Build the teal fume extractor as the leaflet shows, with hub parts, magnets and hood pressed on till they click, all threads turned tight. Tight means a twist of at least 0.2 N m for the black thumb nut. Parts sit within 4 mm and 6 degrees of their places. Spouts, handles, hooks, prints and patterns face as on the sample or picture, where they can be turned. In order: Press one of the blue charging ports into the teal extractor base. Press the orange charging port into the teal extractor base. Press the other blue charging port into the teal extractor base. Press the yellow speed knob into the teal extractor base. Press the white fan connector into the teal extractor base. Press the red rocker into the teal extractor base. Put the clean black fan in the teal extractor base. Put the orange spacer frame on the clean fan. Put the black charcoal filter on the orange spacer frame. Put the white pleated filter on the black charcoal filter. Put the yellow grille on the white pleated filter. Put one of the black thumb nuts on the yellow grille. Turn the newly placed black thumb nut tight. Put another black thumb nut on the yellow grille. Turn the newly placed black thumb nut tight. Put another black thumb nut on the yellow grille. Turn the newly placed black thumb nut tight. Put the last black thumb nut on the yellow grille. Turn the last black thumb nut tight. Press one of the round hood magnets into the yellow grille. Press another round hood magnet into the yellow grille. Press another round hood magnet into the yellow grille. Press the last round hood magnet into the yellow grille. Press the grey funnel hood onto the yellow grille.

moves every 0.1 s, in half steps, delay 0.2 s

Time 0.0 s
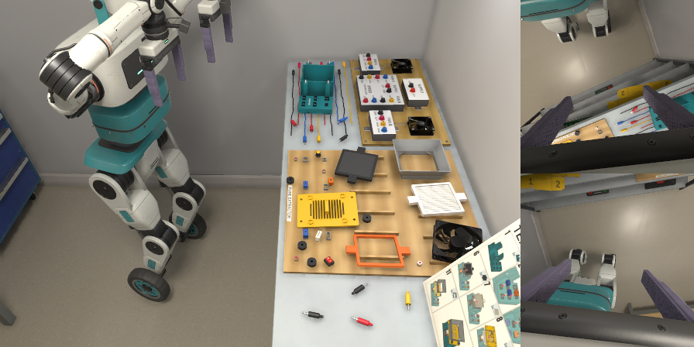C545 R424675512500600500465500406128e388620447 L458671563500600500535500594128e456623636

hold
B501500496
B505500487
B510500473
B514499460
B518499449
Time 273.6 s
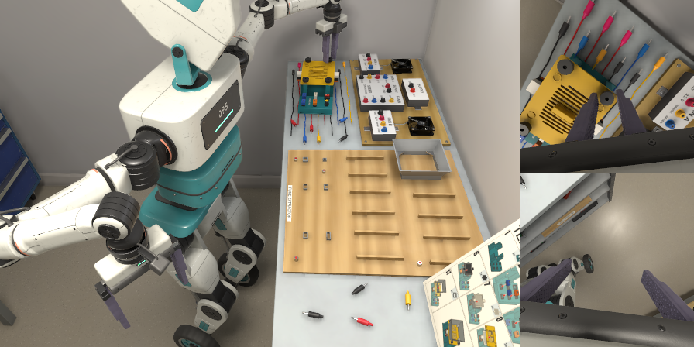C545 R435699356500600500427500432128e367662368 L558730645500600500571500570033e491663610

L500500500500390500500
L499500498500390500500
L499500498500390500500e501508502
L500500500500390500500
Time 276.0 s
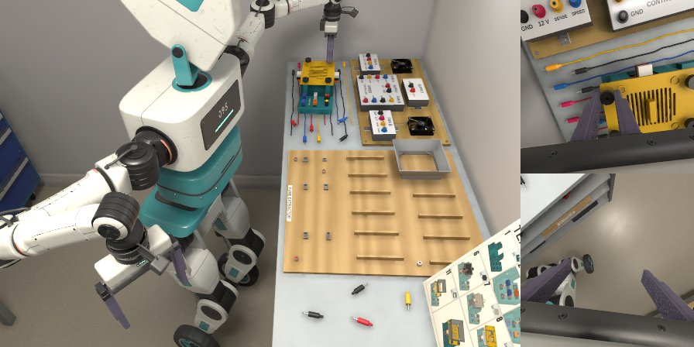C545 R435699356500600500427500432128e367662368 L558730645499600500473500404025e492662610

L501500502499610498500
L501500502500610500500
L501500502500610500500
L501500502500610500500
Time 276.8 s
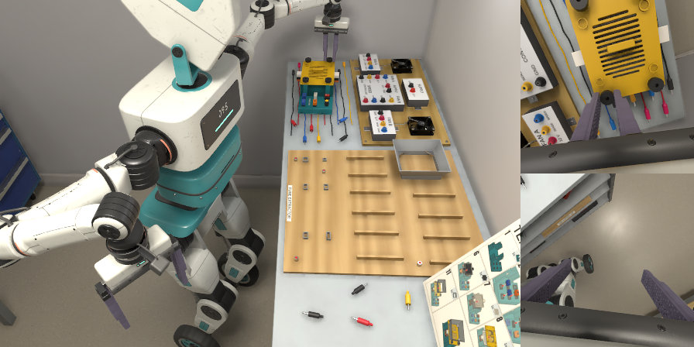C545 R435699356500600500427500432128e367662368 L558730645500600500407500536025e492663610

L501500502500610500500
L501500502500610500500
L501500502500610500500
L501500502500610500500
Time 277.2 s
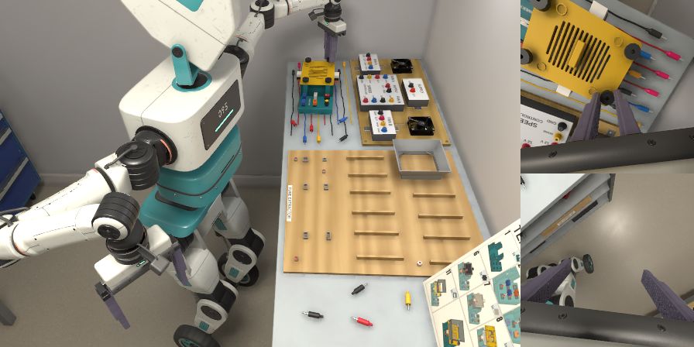C545 R435699356500600500427500432128e367662368 L558730645500600500463500593025e492663610

L501500502498610501500e499506498
L501500502498610501500
L501500502500610500500
L499500502500610500500
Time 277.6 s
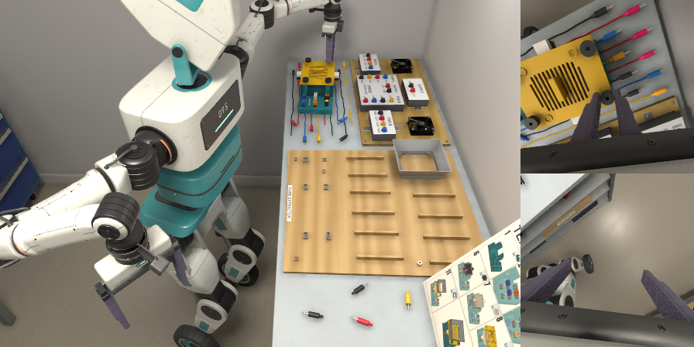C545 R435700356500600500427500432128e367662368 L558731645500600500543500590025e491663610

L499500502500610500500
L501500502500610500500
L501500502500610500500
L501500502500610500500
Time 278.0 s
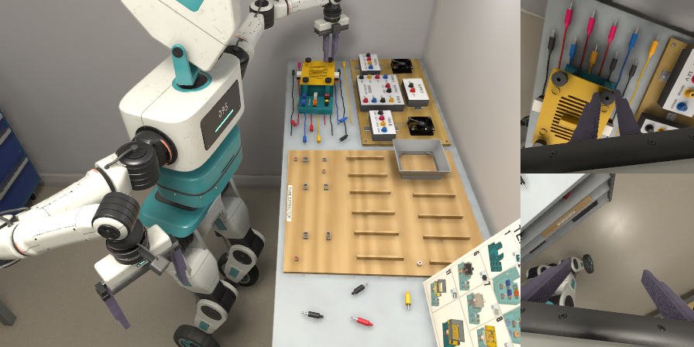C545 R435699356500600500427500432128e367662368 L558731645500600500596500529025e491663610

L501500502500610500510
L501500502500610500508
L501500502500602500500
L501500502500564500500
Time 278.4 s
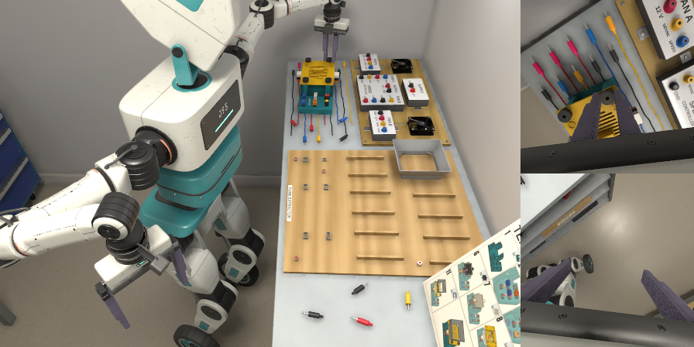C545 R435699356500600500427500432128e367662368 L558731645500600500586500449025e491663610

hold
hold
hold
L500500500500500500500
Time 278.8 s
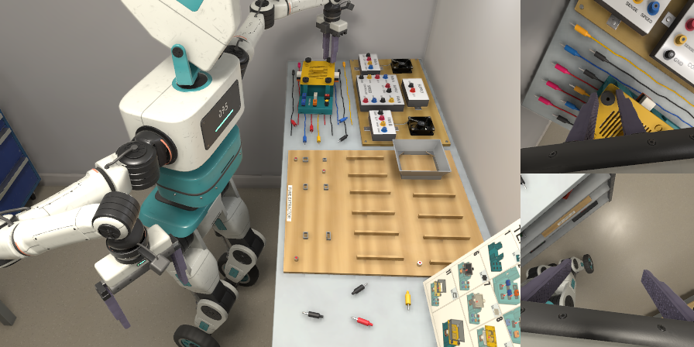C545 R435699356500600500427500432128e367662368 L558731645500600500560500420033e492663610

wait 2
L499500498500454500500e496504501
L499500498500408500500
L500500500500392500500
L501500502500390500500
L501500502500390500500
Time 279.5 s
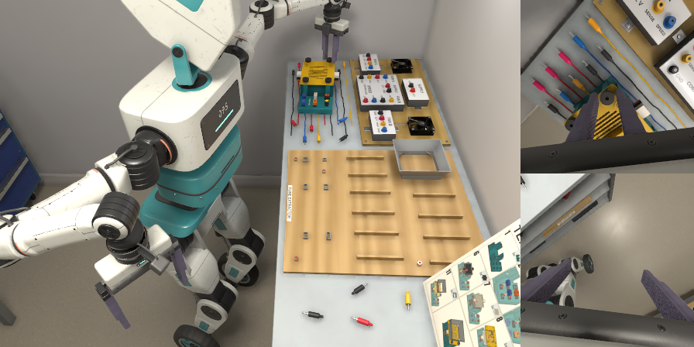C545 R435699356500600500427500432128e367662368 L558731645500600500583500445033e491663610

L500500500500390500500
L499500498500390500500
L500500500500390500500
L500500500500390500500
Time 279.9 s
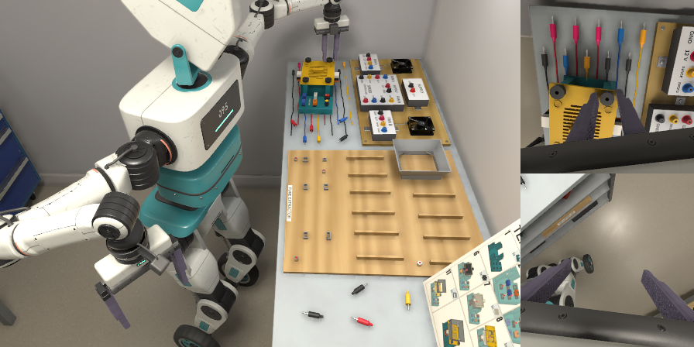C545 R435699356500600500427500432128e367662368 L558731645500600500597500524033e491663610

L500500500500390500500e502506501
L500500500500390500500
L499500498498390501500
L500500500498390501500
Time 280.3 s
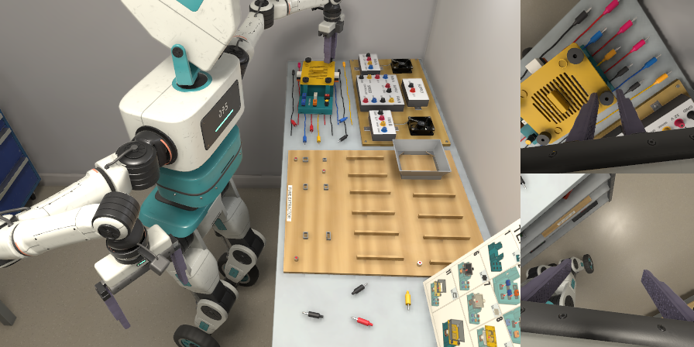C545 R435699356500600500427500432128e367662368 L558731645500600500548500588033e491663610

L500500500500390500500
L500500500500390500500
L500500500500390500500
L500500500500390500500
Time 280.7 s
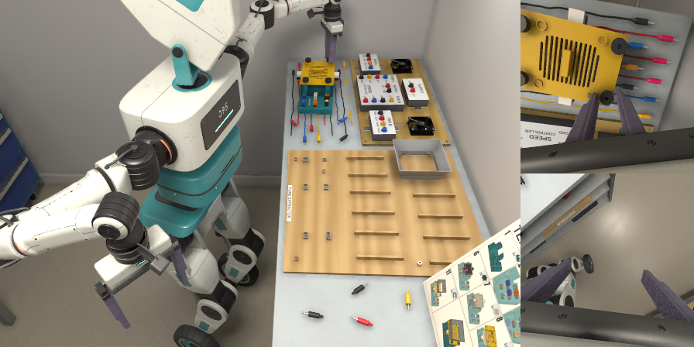C545 R435699356500600500427500432128e367662368 L558731645500600500468500595033e491663610

L500500500500390500500
L500500500500390500500
L500500500500390500500
L500500500500390500500
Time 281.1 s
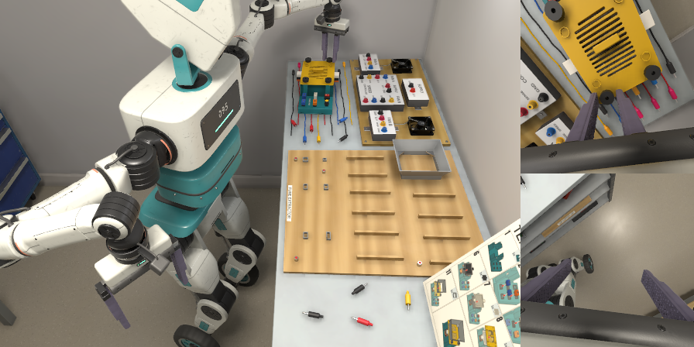C545 R435699356500600500427500432128e367662368 L558731645500600500408500540033e491663610

L500500500500390500500e498508501
L500500500500390500500
L500500500500390500500
L498500501500390500500
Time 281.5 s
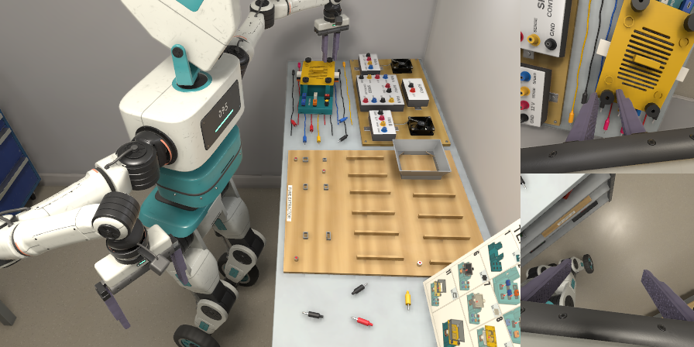C545 R435699356500600500427500432128e367662368 L558731645500600500409500459033e492663610

L500500500499390498485
L500500500500390500500
L500500500500398500500
L502500499500438500500
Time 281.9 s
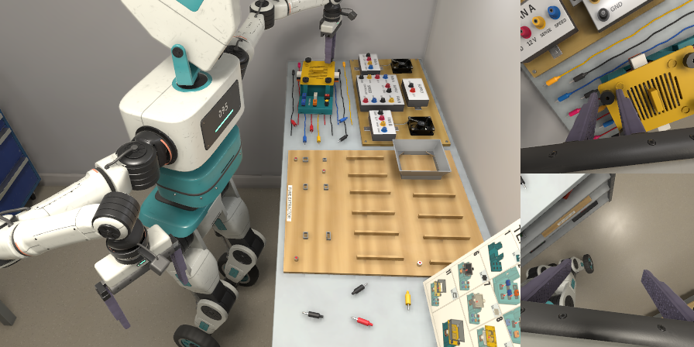C545 R435699356500600500427500432128e367662368 L558731645500600500468500405033e491663610

L500500500500488500500
L501500502500544500500
L501500502500588500500
L501500502500606500492
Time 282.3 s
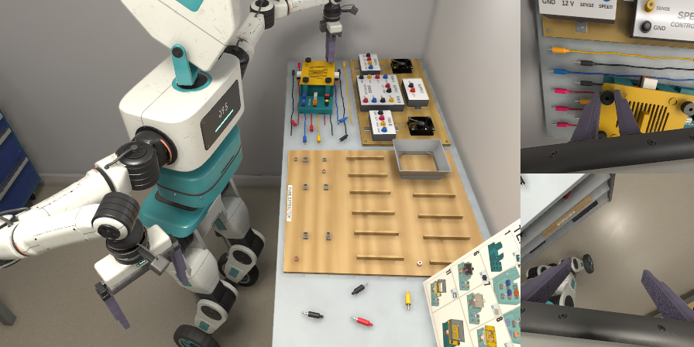C545 R435699356500600500427500432128e367662368 L558731645500600500514500401024e492663610

L500500500500610500500
L500500500500612500500
L500500500500612500500
L500500500500610500500
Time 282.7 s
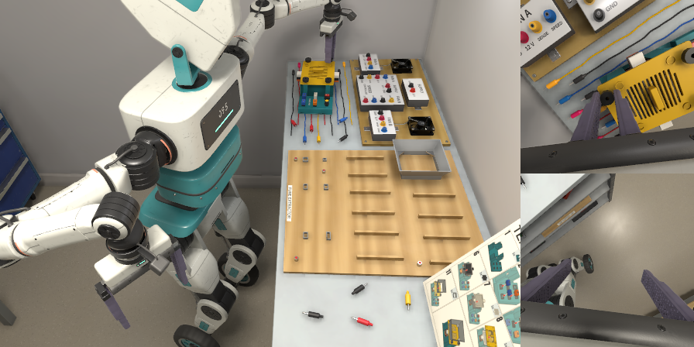C545 R435699356500600500427500432128e367662368 L558731645500600500445500417024e492663610

L500500500500610500500
L500500500500610500500
L500500500500610500500
L500500500500610500500
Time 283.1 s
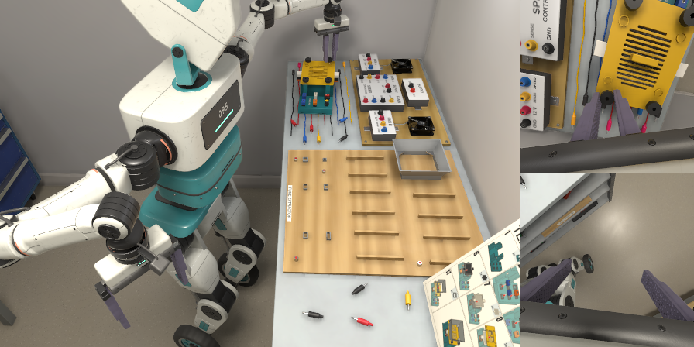C545 R435699356500600500427500432128e367662368 L558731645500600500401500485024e492663610

L500500500500610500500
L500500500500610500500e501506502
L500500500500610500500
L500500500498610501500
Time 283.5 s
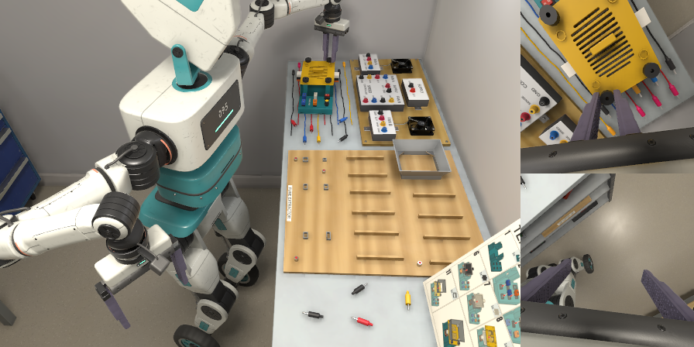C545 R435699356500600500427500432128e367662368 L558731645500600500422500563024e491662610

L500500500498612501500
L500500500500612500500
L500500500500610500500
L501500502500610500500
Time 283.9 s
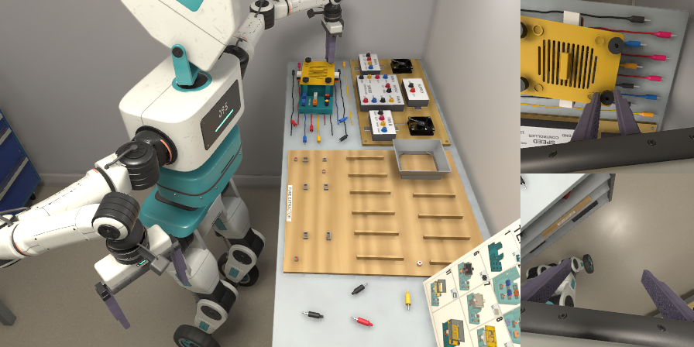C545 R435699356500600500427500432128e367662368 L558731645500600500494500600024e492663610

L501500502500610500500
L501500502500610500500
L501500502500610500500
L501500502500610500500
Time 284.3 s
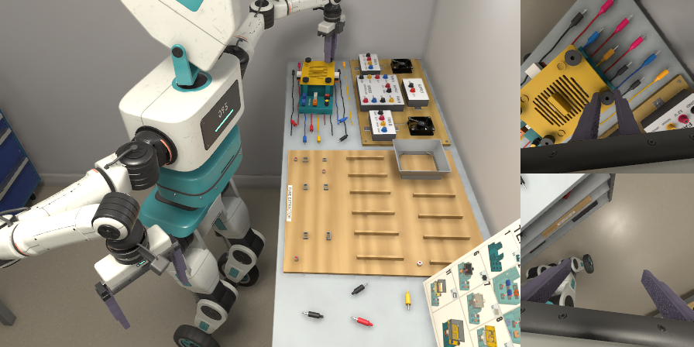C545 R435700356500600500427500432128e367662368 L558731645500600500570500571024e491663610

L501500502500610500500
L501500502500610500500
L501500502500610500510e502510501
L501500502500610500509
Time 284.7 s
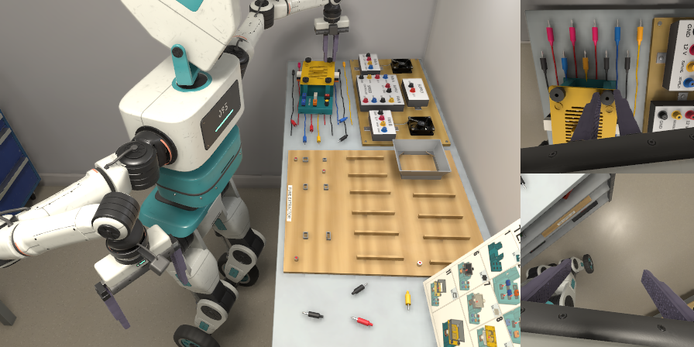C545 R435699356500600500427500432128e367662368 L558731645500600500600500497024e491663610

L501500502500602500500
L501500502500564500500
L500500500
L500500500500504500500
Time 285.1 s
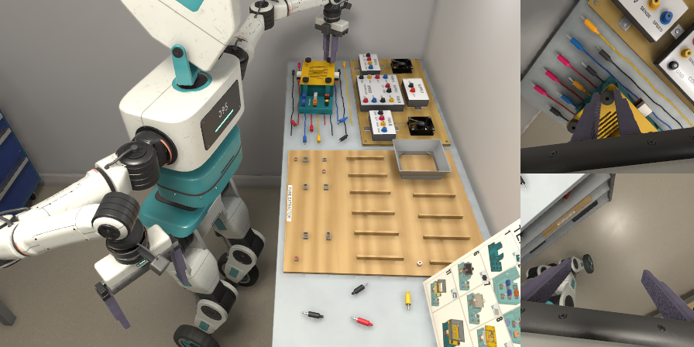C545 R435699356500600500427500432128e367662368 L558731645500600500567500426032e491664610

hold
hold
hold
L500500500500454500500
L500500500500406500500
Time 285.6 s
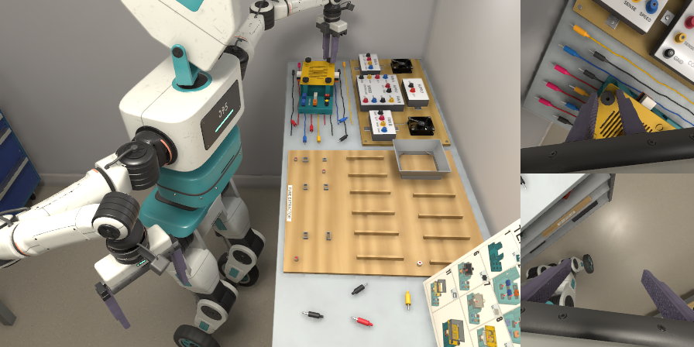C545 R435699356500600500427500432128e367662368 L558731645500600500559500419033e492664610

L500500500500390500500
L500500500500390500500
L500500500500390500500
L500500500500390500500
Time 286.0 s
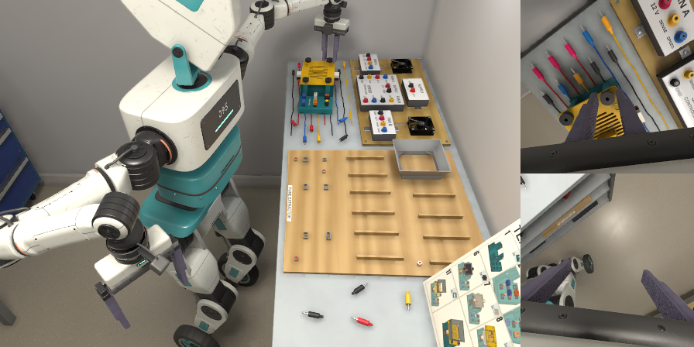C545 R435699356500600500427500432128e367662368 L558731645500600500592500461033e492664610

L500500500500390500500
L500500500500390500500
L499500498500390500500
L499500498500388500500
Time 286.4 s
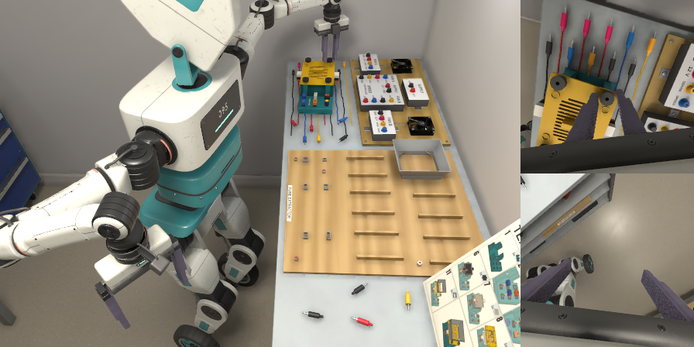C545 R435699356500600500427500432128e367662368 L558731645500600500591500542033e491663610

L500500500500388500500
L500500500498390501500
L500500500498390501500
L500500500500390500500e501506502
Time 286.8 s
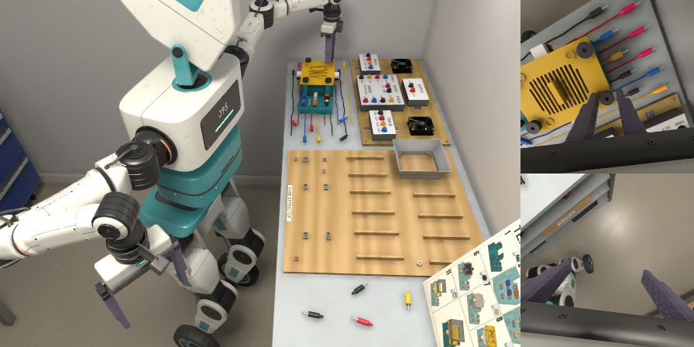C545 R435699356500600500427500432128e367662368 L558731645500600500529500596033e491663610

L500500500500390500500
L499500498500390500500
L500500500501390502500
L500500500500390500500
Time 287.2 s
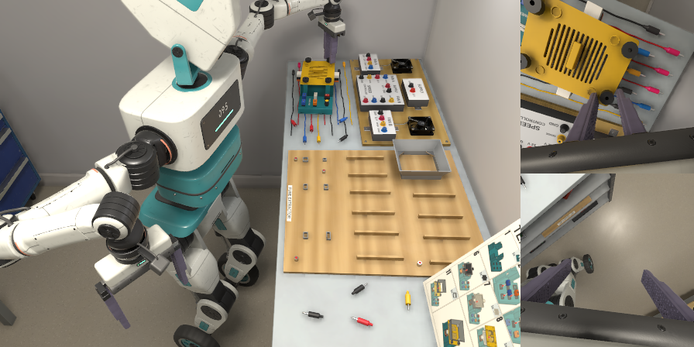C545 R435699356500600500427500432128e367661368 L558731645500600500449500586033e491663610

L500500500500390500500
L498500501500388500500
L500500500500388500500
L500500500500390500500
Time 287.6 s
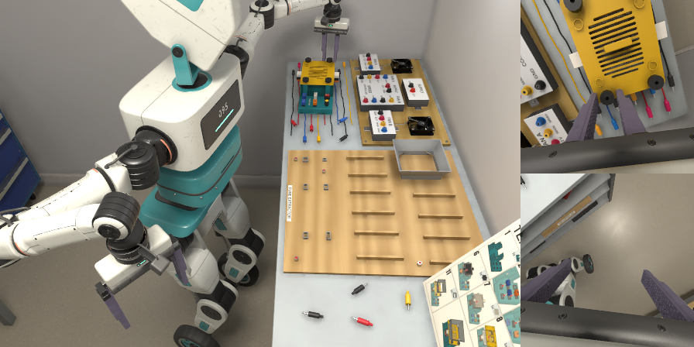C545 R435699356500600500427500432128e367662369 L558731645500600500402500521033e491663610

L500500500500390500500
L500500500500390500500
L502500499499390498500
L502500499500390500485
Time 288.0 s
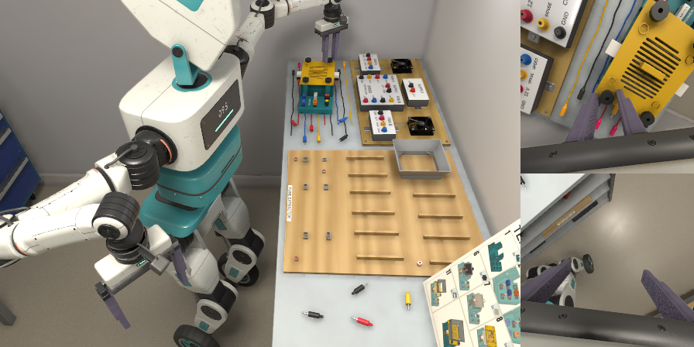C545 R435699356500600500427500432128e367662369 L557731645499600500419499441033e492663610

L500500500500390500500e496508501
L500500500502398499500
L501500502502438499500
L501500502500488500500
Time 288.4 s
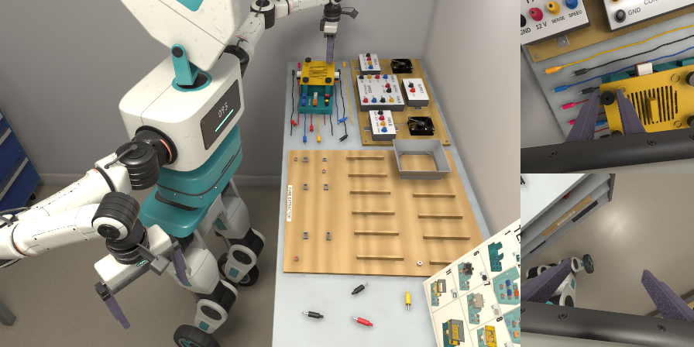C545 R435700356500600500427500432128e367662369 L558731645500600500489500401025e492663610

L500500500500544500491
L500500500500588500500
L500500500500608500500
L500500500500610500500
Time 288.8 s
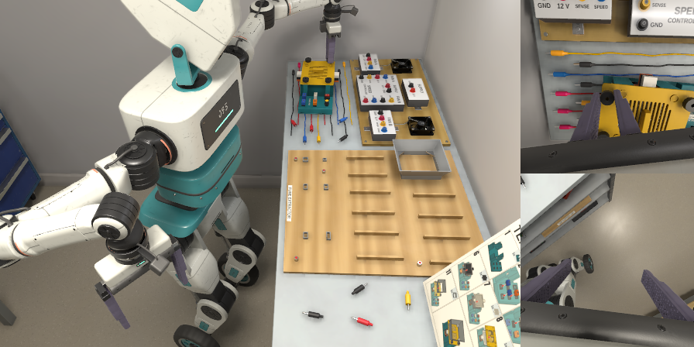C545 R435699356500600500427500432128e367662368 L558731645500600500502500400025e492663610

L501500502500610500500
L501500502500610500500
L501500502500610500500
L501500502500610500500
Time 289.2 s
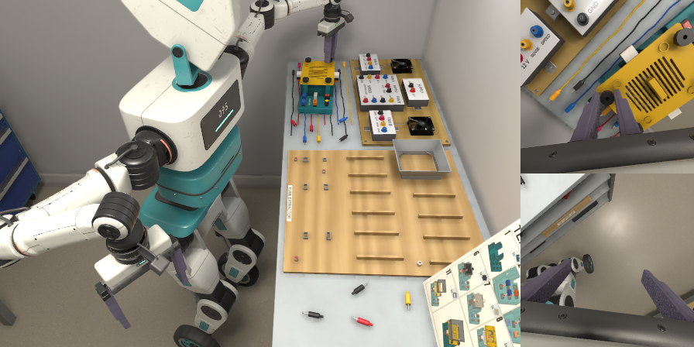C545 R435699356500600500427500432128e367662368 L558731645500600500428500430025e492663610

L501500502500612500500
L501500502500612500500
L501500502500610500500
L501500502500610500500
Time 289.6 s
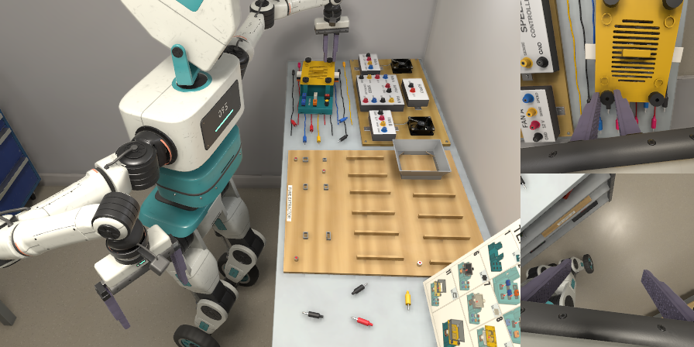C545 R435699356500600500427500432128e367662368 L558731645500600500400500507025e492663610

L501500502500610500500
L501500502500610500500
L501500502500610500500
L501500502500610500500
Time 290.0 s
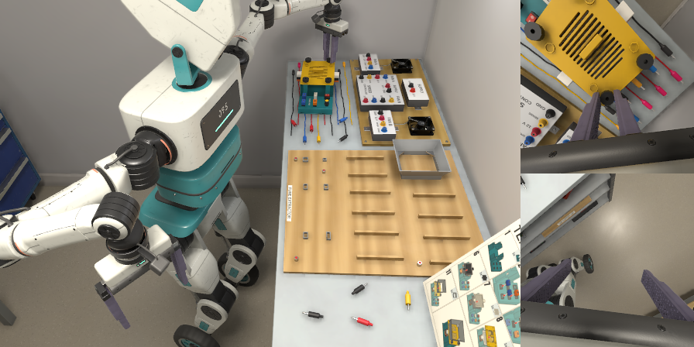C545 R435699356500600500427500432128e367662368 L558731645500600500438500578025e491663610

L501500502500610500500
L500500500500612500500e501508502
L500500500500612500500
L500500500500610500500
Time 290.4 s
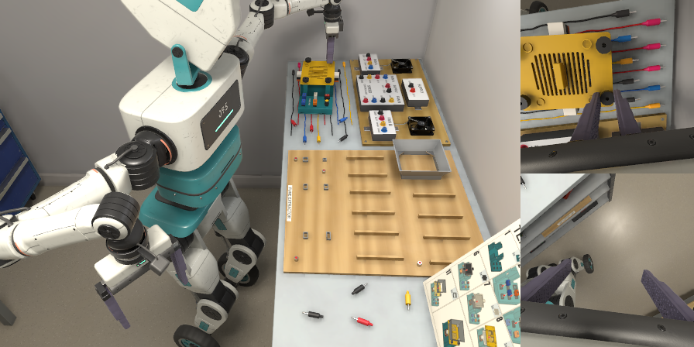C545 R435699356500600500427500432128e367662368 L558731645500600500515500599025e491663610

L500500500500610500500
L500500500500610500500
L500500500500610500500
L500500500500612500500
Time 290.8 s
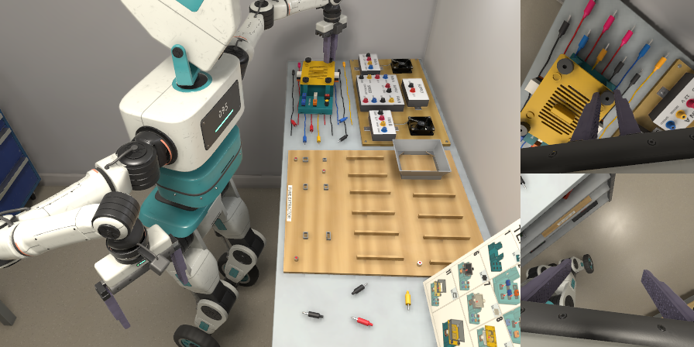C545 R435699356500600500427500432128e367662368 L558731645500600500584500555025e491664610

L500500500500612500500
L500500500500610500510
L500500500500610500508
L500500500500604500500
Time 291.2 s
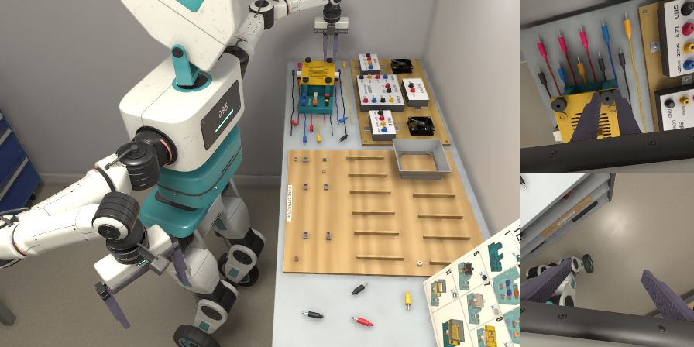C545 R435699356500600500427500432128e367662368 L558731645500600500597500475025e491663610

L500500500500564500500
L500500500500522500500
hold
hold
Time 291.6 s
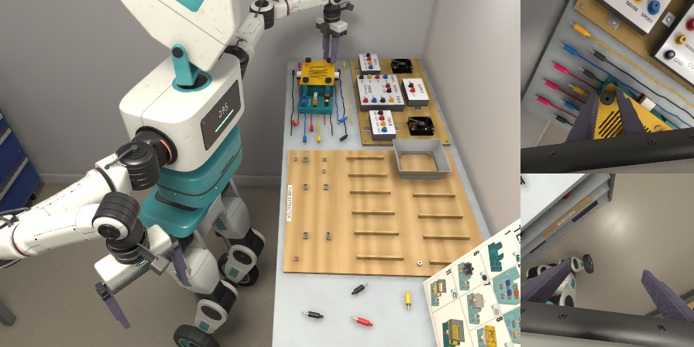C545 R435699356500600500427500432128e367662368 L558731645500600500559500419035e491663610

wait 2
L500500500500456500500
L500500500500410500500
L500498500500394500500
L500498500500394500500
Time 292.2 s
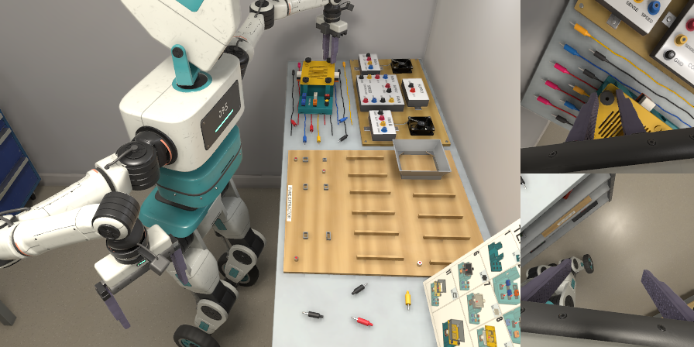C545 R435699356500600500427500432128e367662368 L558731645500600500568500426033e491663610

L500500500501394502500
L500502500501394502500e502508499
L500502500500394500500
L501500502500392500500
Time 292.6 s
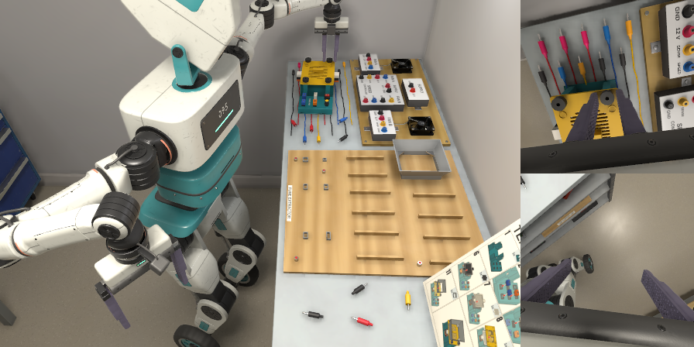C545 R435699356500600500427500432128e367662368 L558731645500600500600500497033e492663610

L499498502500392500500
L500500500500394500500
L500500500500394500500
L500500500500394500500
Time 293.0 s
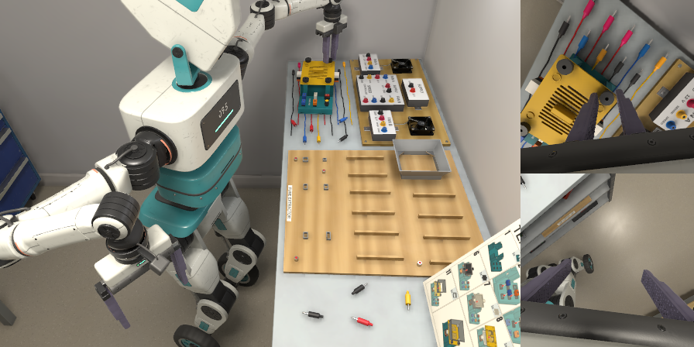C545 R435699356500600500427500432128e367662368 L558731645500600500571500570033e492664610

L500500500500394500500
L500500500500392500500
L499500498500392500500
L499500498500394500500
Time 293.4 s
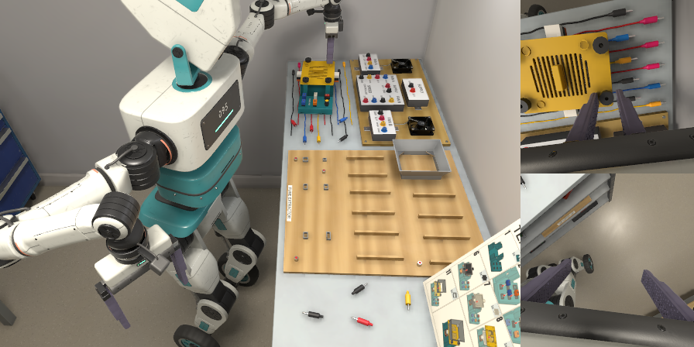C545 R435699356500600500427500432128e367662368 L558731645500600500499500600033e491663610

L500500500500394500500
L500500500500394500500
L500500500500394500500
L500500500500394500483e502508501
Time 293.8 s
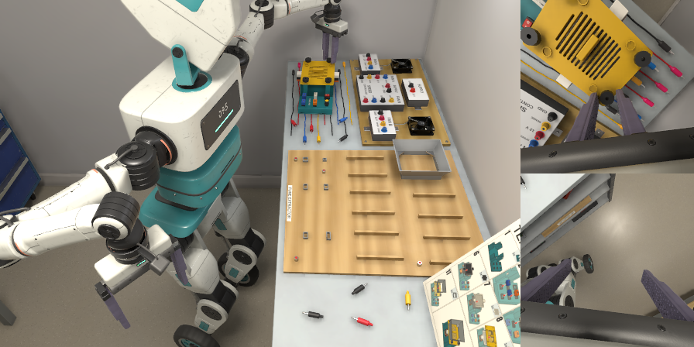C545 R435699356500600500427500432128e367662368 L558731645500600500427500569033e491663610

L500500500500392500500
L500500500500400500500
L500500500500440500500
L500500500500488500500
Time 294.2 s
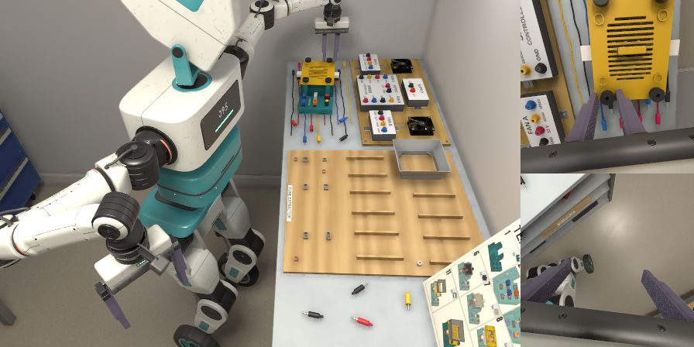C545 R435699356500600500427500432128e367662368 L558731645500600500400500495026e492664610

L500500500500544500500
L500500500500586500500
L500500500500602500500
L500500500500606500500
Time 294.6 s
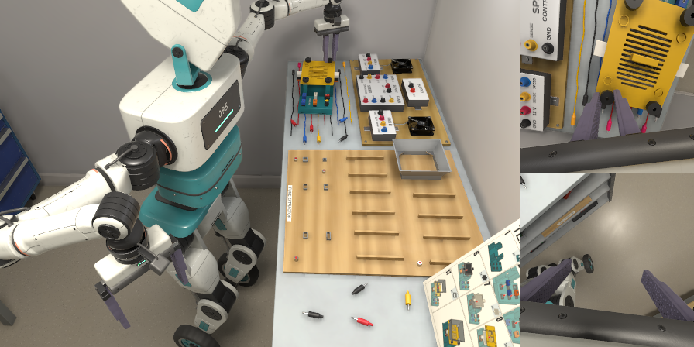C545 R435699356500600500427500432128e367662368 L558731645500600500401500483024e492663610

L500500500500606500500
L500500500498606501500
L500500500498606501500
L500500500500606500500
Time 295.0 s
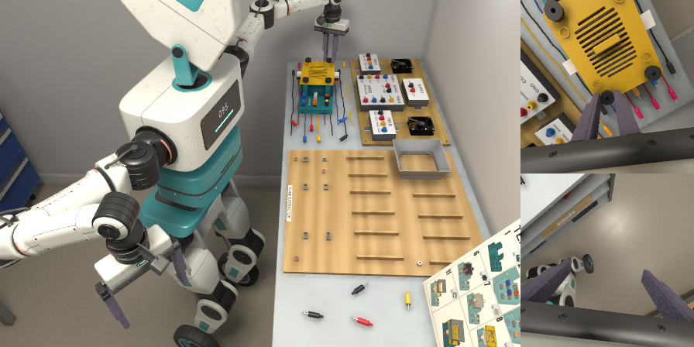C545 R435699356500600500427500432128e367662368 L558731645500600500418500557024e491663610

L500500500499606498500
L500500500500606500500
L500500500500606500500
L500500500500606500500
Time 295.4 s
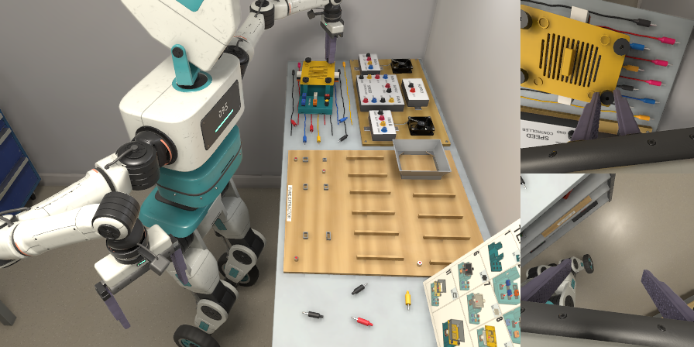C545 R435699356500600500427500432128e367662368 L558731645500600500484500599024e491663610

L500500500500606500500
L501500502500606500500
L501500502500606500500
L501500502500606500500
